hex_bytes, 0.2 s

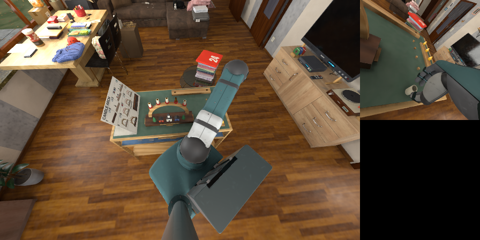R 235 888 459, 0 100 0, 52 0 86, 27, tips 15 26 125, 24 68 125, 6 68 125. Base. Camera 1709, 0 87 50, 100 0 0

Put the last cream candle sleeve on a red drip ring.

8028178CA800800800B7B800800800800800800800800800800800800
